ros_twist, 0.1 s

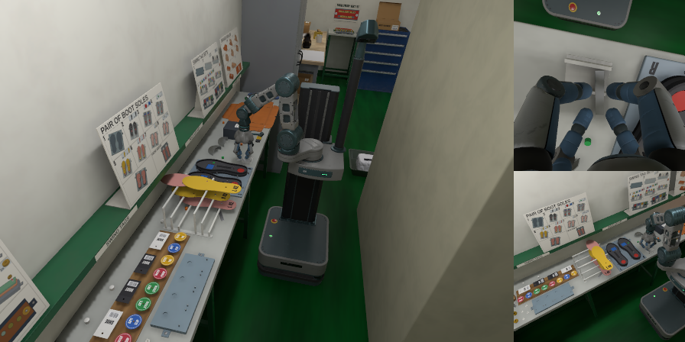R 118 -369 900, 0 0 -100, 83 -56 0, 34, tips 0 -27 157, 26 0 157, 0 26 157, -27 0 158. Base. Camera 1645 -35 1855, -82 -13 -56, -20 98 5

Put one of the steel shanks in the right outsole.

twist: {linear: {x: 0.000, y: 0.000, z: -0.058}, angular: {x: 0.00, y: 0.00, z: 0.00}}
gripper: {position: 0.034}
thumb: {thumb_x: 0.000, thumb_y: 0.000, thumb_z: 0.000}
index: {index_x: 0.000, index_y: 0.000, index_z: 0.000}
middle: {middle_x: 0.000, middle_y: 0.000, middle_z: 0.000}
ring: {ring_x: 0.000, ring_y: 0.000, ring_z: 0.000}
cmd_vel: {linear: {x: 0.000, y: 0.000}, angular: {z: 0.00}}
